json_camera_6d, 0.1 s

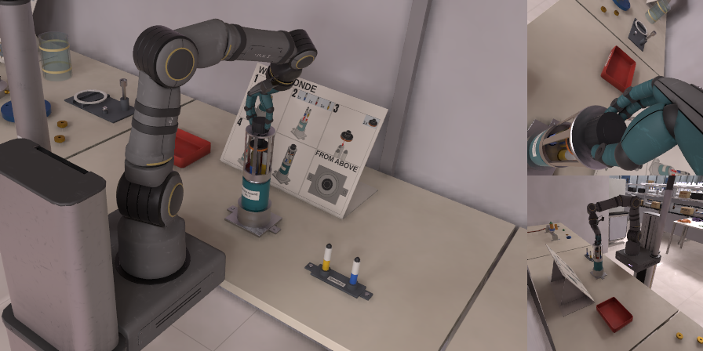R -7 -121 1349, 1 89 46, -64 -35 68, 32, tips 12 17 104, 20 61 105, 5 63 105. Base. Camera 889, 7 -85 -53
{"arm": {"position": [-0.007, -0.121, 1.349], "rotation": [-0.767, 0.300, -0.567, -0.641, -0.347, 0.684], "gripper": 0.032, "thumb": [0.012, 0.017, 0.104], "index": [0.020, 0.061, 0.105], "middle": [0.005, 0.063, 0.105]}, "base": [0.000, 0.000, 0.000]}

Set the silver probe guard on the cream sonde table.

{"arm": {"position": [-0.006, -0.126, 1.345], "rotation": [-0.769, 0.298, -0.566, -0.639, -0.346, 0.687], "gripper": 0.017, "thumb": [0.016, 0.051, 0.090], "index": [0.018, 0.043, 0.100], "middle": [0.004, 0.045, 0.098]}, "base": [0.000, 0.000, 0.000]}
